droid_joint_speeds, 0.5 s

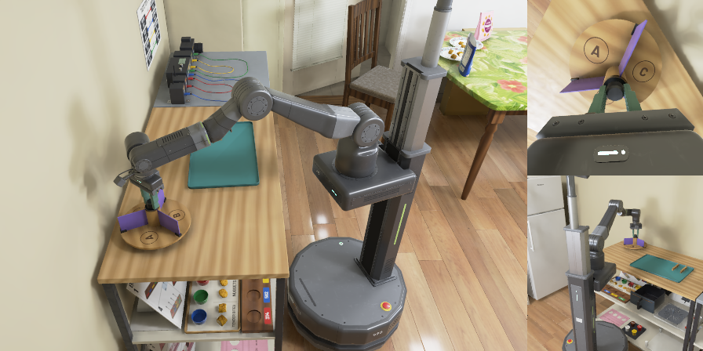R joints 1 72 31 0 77 148, 794 -74 124, 0 0 -100, 52 -86 -1, 31. Torso joints 539. Base. Camera 834 1045 1089, -29 -72 -63, -93 37 0

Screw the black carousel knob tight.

[0.00, 0.00, 0.00, 0.00, 0.01, 0.46, 0.83, 0.000, 0.000, 0.000, 0.000]
